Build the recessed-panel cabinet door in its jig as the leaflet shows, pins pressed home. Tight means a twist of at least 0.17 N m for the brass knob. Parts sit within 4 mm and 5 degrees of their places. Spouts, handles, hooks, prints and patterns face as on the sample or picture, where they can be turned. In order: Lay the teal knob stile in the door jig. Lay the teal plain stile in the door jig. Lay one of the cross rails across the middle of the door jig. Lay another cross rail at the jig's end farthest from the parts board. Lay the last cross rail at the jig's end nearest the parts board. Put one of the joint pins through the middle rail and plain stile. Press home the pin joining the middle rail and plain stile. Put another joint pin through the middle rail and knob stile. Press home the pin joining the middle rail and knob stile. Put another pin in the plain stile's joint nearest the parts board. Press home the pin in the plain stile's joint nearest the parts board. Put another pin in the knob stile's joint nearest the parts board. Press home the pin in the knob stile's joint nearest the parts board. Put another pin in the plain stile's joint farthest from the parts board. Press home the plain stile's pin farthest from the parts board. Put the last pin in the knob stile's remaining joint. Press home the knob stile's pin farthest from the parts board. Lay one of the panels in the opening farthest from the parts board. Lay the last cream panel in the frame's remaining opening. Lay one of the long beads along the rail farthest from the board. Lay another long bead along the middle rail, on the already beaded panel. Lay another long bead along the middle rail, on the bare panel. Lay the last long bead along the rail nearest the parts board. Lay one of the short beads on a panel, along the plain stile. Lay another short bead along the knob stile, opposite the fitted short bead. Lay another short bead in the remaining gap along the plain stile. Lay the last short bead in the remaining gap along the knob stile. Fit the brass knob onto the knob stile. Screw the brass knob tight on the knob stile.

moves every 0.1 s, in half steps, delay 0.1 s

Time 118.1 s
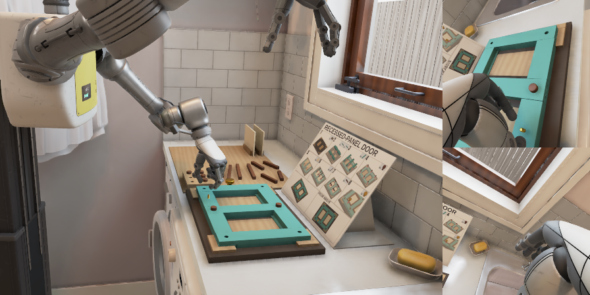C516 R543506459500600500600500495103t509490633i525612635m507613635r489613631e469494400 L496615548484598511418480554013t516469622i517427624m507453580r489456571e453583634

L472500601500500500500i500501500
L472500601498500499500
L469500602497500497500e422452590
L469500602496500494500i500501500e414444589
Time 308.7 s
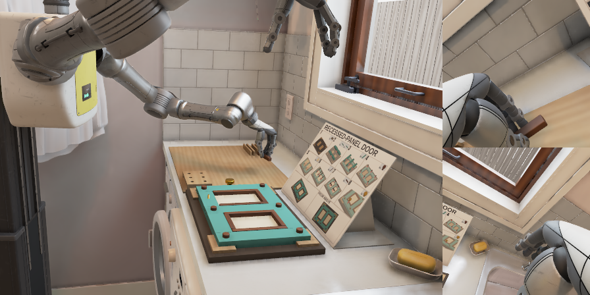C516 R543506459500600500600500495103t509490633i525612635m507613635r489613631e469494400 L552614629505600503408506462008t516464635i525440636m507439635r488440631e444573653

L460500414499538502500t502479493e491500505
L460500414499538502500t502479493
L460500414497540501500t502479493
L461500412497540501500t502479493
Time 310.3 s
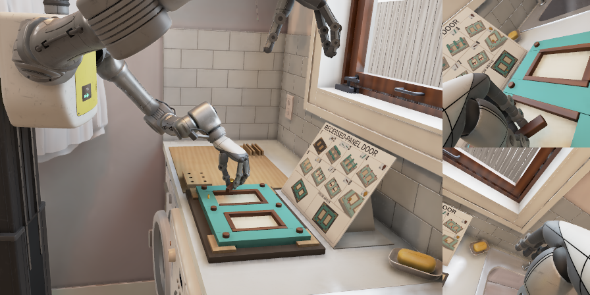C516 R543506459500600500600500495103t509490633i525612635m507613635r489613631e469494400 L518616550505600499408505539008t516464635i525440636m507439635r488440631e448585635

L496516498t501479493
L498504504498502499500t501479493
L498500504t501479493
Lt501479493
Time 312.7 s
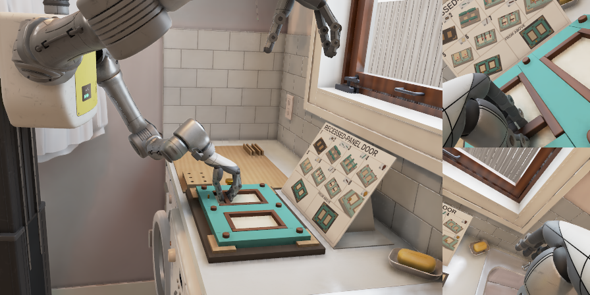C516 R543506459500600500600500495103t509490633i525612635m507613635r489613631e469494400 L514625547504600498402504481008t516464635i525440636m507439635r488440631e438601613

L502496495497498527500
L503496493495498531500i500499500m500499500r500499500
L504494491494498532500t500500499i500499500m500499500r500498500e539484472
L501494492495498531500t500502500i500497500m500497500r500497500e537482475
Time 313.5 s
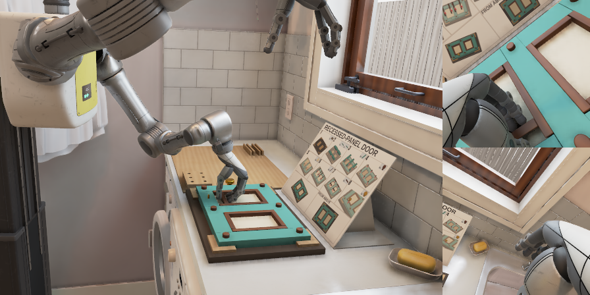C516 R543506459500600500600500495103t509490633i525612635m507613635r489613631e469494400 L513624543467594493408466480021t515470635i525432636m507432635r488432632e449597604

L477498498t500498500e499500508
L479498497
L487498499
hold
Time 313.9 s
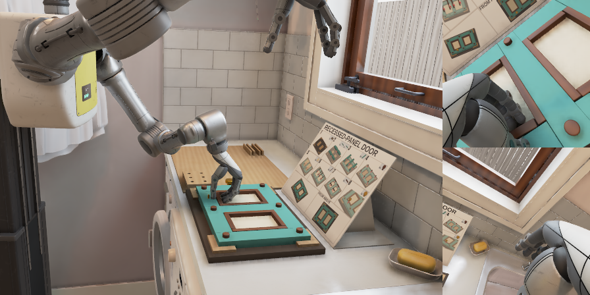C516 R543506459500600500600500495103t509490633i525612635m507613635r489613631e469494400 L508624543467594493408466480021t515468634i525431636m507431635r488431632e448598606

hold
Li500501499
Lt500501500i500499499m500499500r500498500
L505498504t499505500i500495500m500495500r500495500
L511492505t499507500i500492500m500493500r500492500
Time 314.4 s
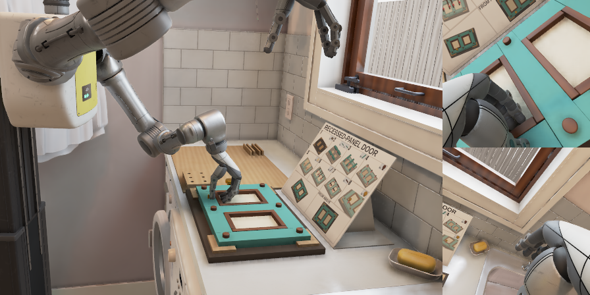C516 R543506459500600500600500495103t509490633i525612635m507613635r489613631e469494400 L508624543467594493408466480021t515468634i525431635m507431635r488430632e448598606

L512472503t499506500
L507454508i500497500
L505454528502500496500
L505466553502500490500
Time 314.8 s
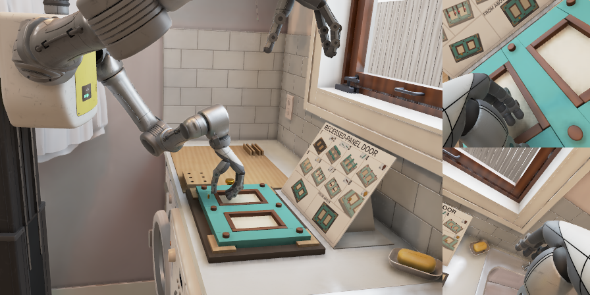C516 R543506459500600500600500495103t509490633i525612635m507613635r489613631e469494400 L511619543467594493408466480035t514475634i525423635m507424635r488423632e451596605

L506482579503500484500
L506494599505500480500e470492585
L507498606505500480500e462488590
L510498605505500480500e454486587
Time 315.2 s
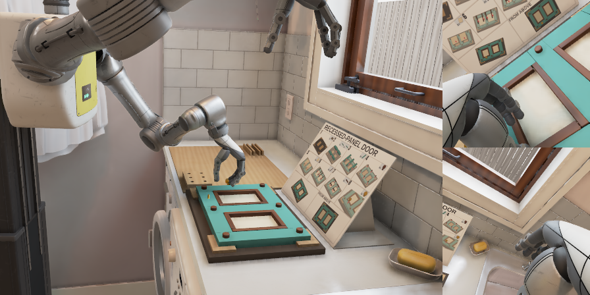C516 R543506459500600500600500495103t509490633i525612635m507613635r489613631e469494400 L513614559477597495405477479035t514475634i525423635m507424635r488422632e447595618

L509498603505500478500e450486583
L508500600505500480500e448486577
L506504588504500482500e449486565
L505510572503500484500
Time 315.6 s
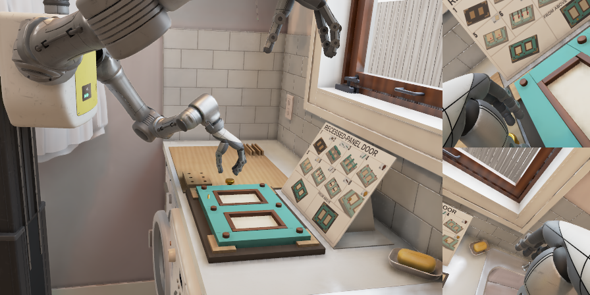C516 R543506459500600500600500495103t509490633i525612635m507613635r489613631e469494400 L516614582493600498403492479035t514475634i525423635m507424635r488422632e436592637

L502518545
L499524517
L499516502
hold
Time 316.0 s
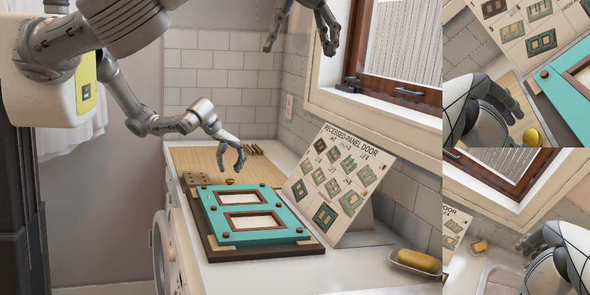C516 R543506459500600500600500495103t509490633i525612635m507613635r489613631e469494400 L517618592500600500402500479035t514475634i525423635m507424635r488422632e428590644

hold
hold
L497510503501500498500
L496524505
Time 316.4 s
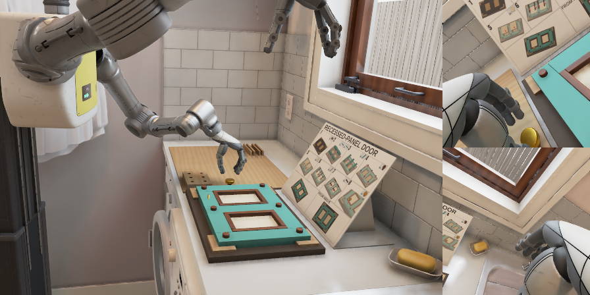C516 R543506459500600500600500495103t509490633i525612635m507613635r489613631e469494400 L517619592500600500402500479035t514475634i525423635m507424635r488422632e428591644

L497530503
L499532502
L499528502
L497520501
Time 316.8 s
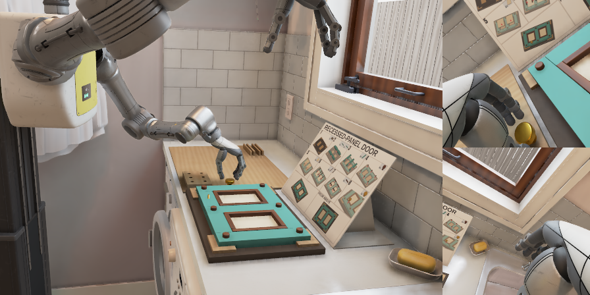C516 R543506459500600500600500495103t509490633i525612635m507613635r489613631e469494400 L517625592500600500402500479035t514475634i525423635m507424635r488422632e425592643

hold
hold
hold
Lt501495500i500504500m500504500r500504500
Lt501494500i500505500m500505500r500506500
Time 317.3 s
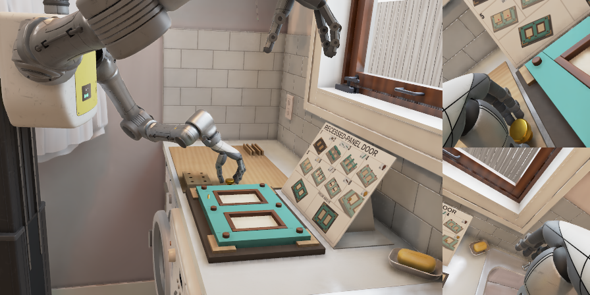C516 R543506459500600500600500495103t509490633i525612635m507613635r489613631e469494400 L517628592500600500402500479035t514475634i525423635m507424635r488422632e424593642

Lt501494500i500505500m500505500
Lt500498500i500505500m500505500r500506500
Lt500495499i499503499m500501499r500505500
Lt501485496i499507498m500503498
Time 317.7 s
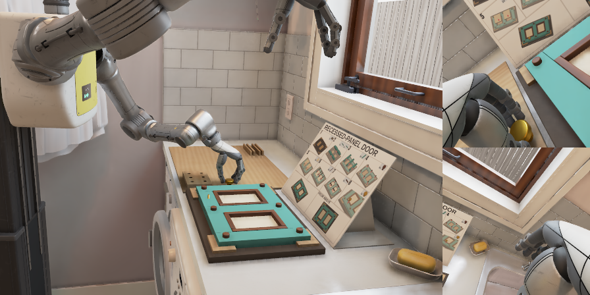C516 R543506459500600500600500495103t509490633i525612635m507613635r489613631e469494400 L517628592500600500402500479027t515471635i525428636m507428636r488429632e424593642

Lt502475492i498511496m499505497
Lt502474491i498514496m499507498
Lt502476492i498515496m500508498r500501500
Lt502477492i498516495
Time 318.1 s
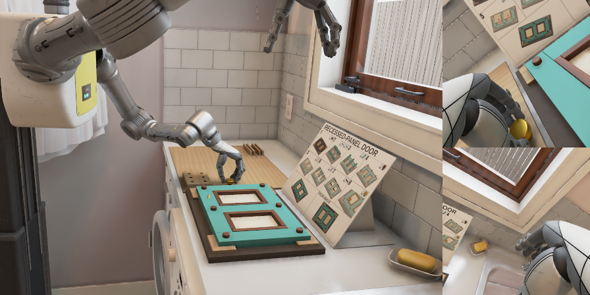C516 R543506459500600500600500495103t509490633i525612635m507613635r489613631e469494400 L517628592500600500402500479024t516468634i525427635m506428635r488432632e424593642

Lt502477492m500509497
Lt502477492
Lt502477492
L498488499t501477492m500508497
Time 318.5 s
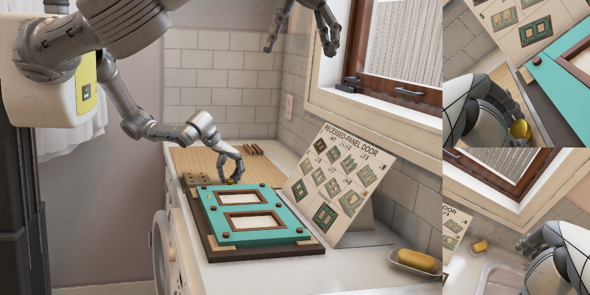C516 R543506459500600500600500495103t509490633i525612635m507613635r489613631e469494400 L517628592500600500402500479024t516468634i525428635m506428635r488433632e424593642

L498470499t501477492e517490506
L492448483t501477492
L483432460t501477492
L475428438t501477492
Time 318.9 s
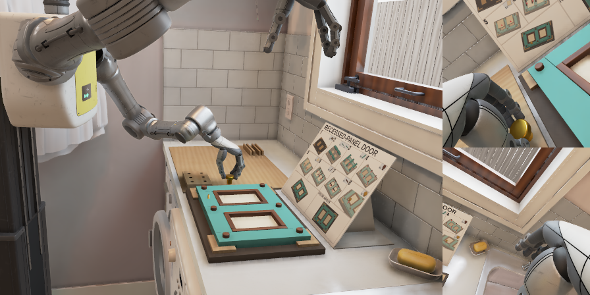C516 R543506459500600500600500495103t509490633i525612635m507613635r489613631e469494400 L517622591500600500402500479024t515468634i525428635m506428635r488433632e426592643

L468438420t501477492
L464456409t501477492e546516437
L463478402t501477492e538518429
L460492399t501477492e531522422
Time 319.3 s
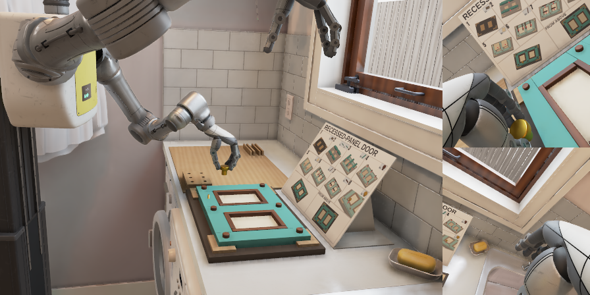C516 R543506459500600500600500495103t509490633i525612635m507613635r489613631e469494400 L511609575501600500402501478024t515468634i525428635m506428635r488433632e435595633

L459498401t500477492e525522419
L462502408t500477492e519518423
L466504419t500477492e513514431
L475512443t500477492e506510452
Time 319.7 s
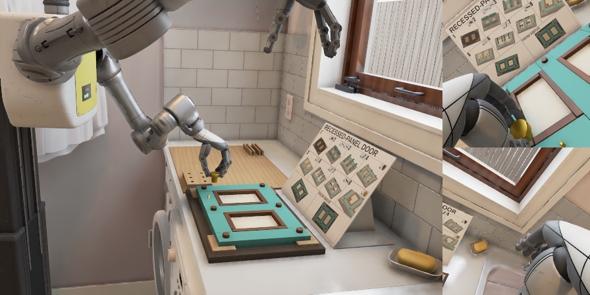C516 R543506459500600500600500495103t509490633i525612635m507613635r489613631e469494400 L503609553501600501402501478024t515468634i525428635m506428635r488433632e440600616

L488522473t500477492e495506482
L495522496t500477492e492504499
L497510503t500477492e497502501
Lt500477492
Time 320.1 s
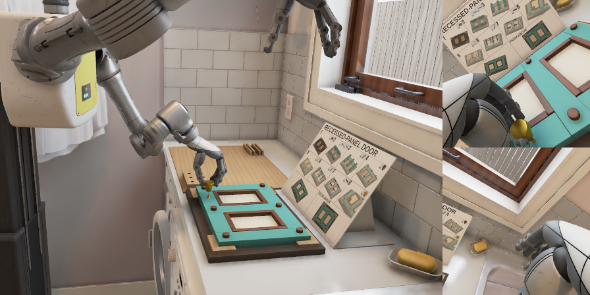C516 R543506459500600500600500495103t509490633i525612635m507613635r489613631e469494400 L500613545500600501402501479024t515468634i525428635m506428635r488433632e439601610

Lt500477492
Lt500477492
L497502501t499477492
L497508503t499477492
